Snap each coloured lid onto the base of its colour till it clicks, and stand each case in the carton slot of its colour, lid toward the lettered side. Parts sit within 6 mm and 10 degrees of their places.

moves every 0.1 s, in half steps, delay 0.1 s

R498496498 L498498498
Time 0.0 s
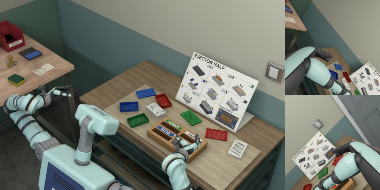C538 R543767523482510598596523515081t513490603i518589604m503590605e545822444 L412759590598511519521475405080t513510603i518411604m503411605e332790601

R496494497 L496494497
R494486497e494488491 L495486495e496490497
R495474495e489476484 L495476495502500498500e491480492
R495464493502500498500e486466479 L493466493e486470489
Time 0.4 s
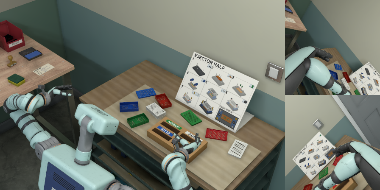C538 R542765523482511598596523515081t513490603i518589604m503590605e544820443 L412757590598511519521476405080t513510603i518411604m503411605e332789601

R495460495e484460477 L493460495e484464487
R497452495e484448477 L496452497e484456485
R498446498e486440479 L498448500e487452483
R498450500e487444481 L498450500e486454485
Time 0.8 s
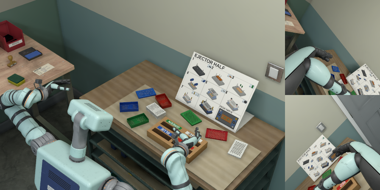C538 R542756521482510598596522515081t513490603i518589604m503590605e541811438 L411747589598510519521476405080t513510603i518411604m503411605e329780598

R498456500e487452483 L498456498e486458485
R498462498e487458483 L498462498e486462487
R498462498e488458486 L498462500e486462487
R498460498e488456486 L498460500e486462487
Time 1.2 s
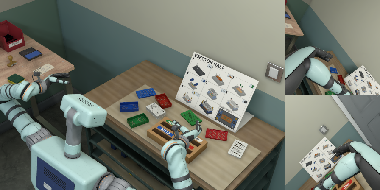C538 R541746521482510598596522515081t513490603i518589604m503590605e538799434 L411738589598510519521476405080t513510603i518411604m503411605e326771595

R498462498e488456486 L496464497e488464490
R500462500e488456486 L498464498e488462490
R500462500e488456486 L498462500e486460487
R498460500e488452486 L498460500e486458487
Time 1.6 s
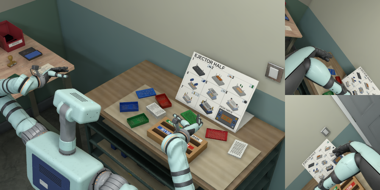C538 R542738521482510598596522515081t513490603i518589604m503590605e536789431 L411730589598510519521476405080t513510603i518411604m503411605e324762592

R498456500e488448486 L498456500e488454488
R498454498e488446486 L498454500e488454488
R498458498e490450486 L498458500e488456488
R500460500e490450488 L500460500e490456488
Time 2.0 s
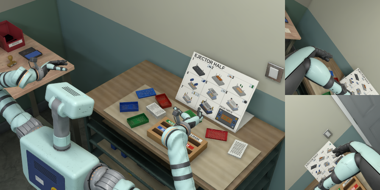C538 R542729521482510598596522515081t513490603i518589604m503590605e533778428 L411721589598510519521476405080t513510603i518411604m503411605e321752589

R500458500e490448488 L500458500e490456488
R498460500e492452488 L498460500e490458488
R498462500e492454490 L498460500e492460490
R500460500e492452490 L498460500e494458491
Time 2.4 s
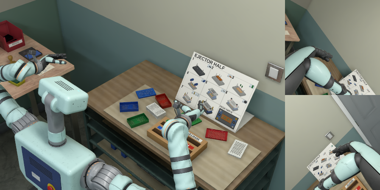C538 R542721522482510598596522515081t513490603i518589604m503590605e531767425 L412712589598510519521476405080t513510603i518411604m503411605e319742586

R500458500e492450490 L498460500e492456490
R498456500e492446490 L500456500e492454490
R498458500e492450490 L498458500e494456491
R500460500498500500500e492450490 L498460500e494458491
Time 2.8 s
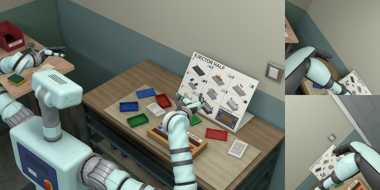C538 R542712522482510598596522515081t513490603i518589604m503590605e529756423 L412703589598510519521476405080t513510603i518411604m503411605e317732584

R500462500e492450490 L500462500e493458493
R500466500e492456490 L500466500e495460495
R498474500e492464490 L498472500498500500500e494466497
R498484500e494476491 L498484500e498480500
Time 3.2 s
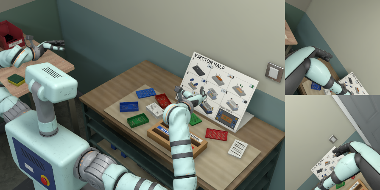C538 R542704522482510598596522515081t513490603i518589604m503590605e528745421 L412696590598510519521476405080t513510603i518411604m503411605e316723582

R500492500 L500492502e500492500
Le502500500
hold
hold
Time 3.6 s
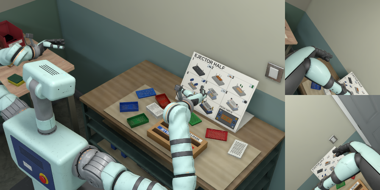C538 R543704523482511598596523515081t513490603i518589604m503590605e527742420 L412695590598511519521475405080t513510603i518411604m503411605e315721583

hold
hold
B505497499
B515491496
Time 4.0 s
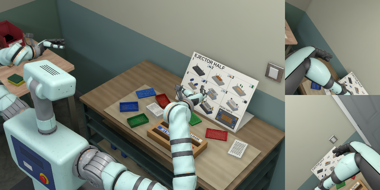C538 R543704523482511598596522515081t513490603i518589604m503590605e527742420 L412695590598511519521475405080t513510603i518411604m503411605e316721582

R506498501500500502500 L506498501500500502500 B526484492
B535479490
B543474488
B549470486
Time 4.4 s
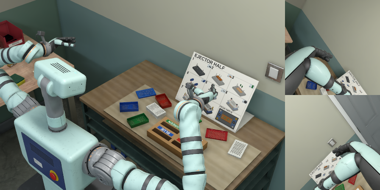C538 R556703524485510598597523513081t513490603i518589604m503590605e537742422 L427695595598511516519475405080t513510603i518411604m503411605e329720588

B552468485
B553467485
B550469485
B546472486
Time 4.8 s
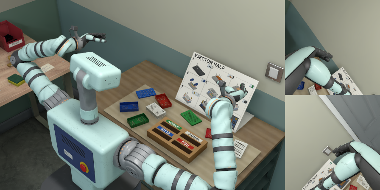C538 R585704527489511599597523508081t513490603i518589604m503590605e559742425 L459695603599511512514475404080t513510603i518411604m503411605e358721601

B539476489
B531481492
B520488494
B510495497
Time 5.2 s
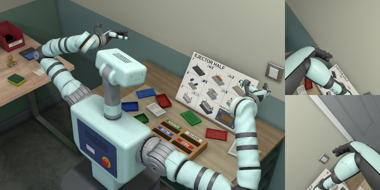C538 R604704527492510599597524505081t513490603i518589604m503590605e576742426 L482695608599512509511475404080t513510603i518411604m503411605e381721609

hold
hold
hold
hold
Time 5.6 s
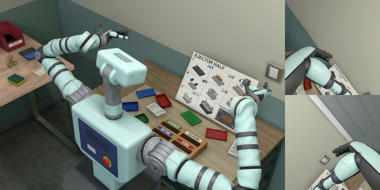C538 R603703527492510599597523505081t513490603i518589604m503590605e578742427 L480695608599511508511475404080t513510603i518411604m503411605e385721611

hold
hold
hold
hold
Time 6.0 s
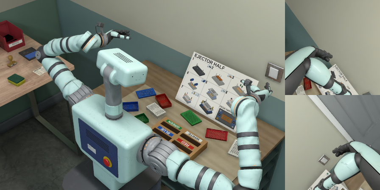C538 R605704527492510599597523505081t513490603i518589604m503590605e578742427 L482695608599511508511475404080t513510603i518411604m503411605e385720611

hold
R494496499
R495500503501498504500
R490504510506492511500e502504502
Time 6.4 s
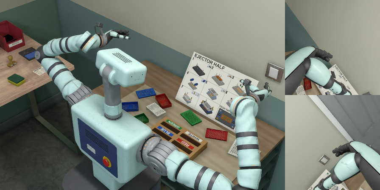C538 R604704527492510599597523505081t513490603i518589604m503590605e578742427 L481695608599511508511475404080t513510603i518411604m503411605e385720611

R481506517512486521500e502508502
R469508523519480530500e502512502
R460508527523474541500e503516505
R454504528527468554500e505520507
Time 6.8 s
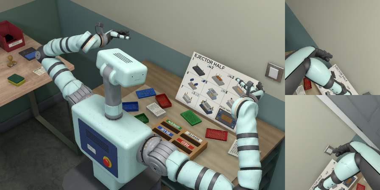C538 R599706532480497598589540520081t513490603i518589604m503590605e578743427 L482695608599511508511475404080t513510603i518411604m503411605e385721611

R450500527533466565500e503520507
R451496525537464578500e503524507
R456488520538464590500e504528509
R469482515540464603500e504532511
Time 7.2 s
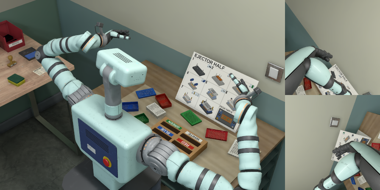C538 R588704537468458585550569553081t513490603i518589604m503590605e579748429 L482695608599511508511475404080t513510603i518411604m503411605e385721611

R486480510540464615500e504534513
R505482505538464625500e503536515
R528494505534468634500e503538515
R548512507531470642500e501536514
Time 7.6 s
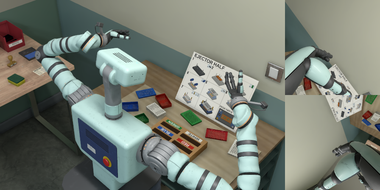C538 R588700539507422562469557576081t513490603i518589604m503590605e580755431 L482695608599511508511475404080t513510603i518411604m503411605e385720611

R561534511528474645500
R568564519522478648500
R563592524515482649500
R550616527508486644500e497530514
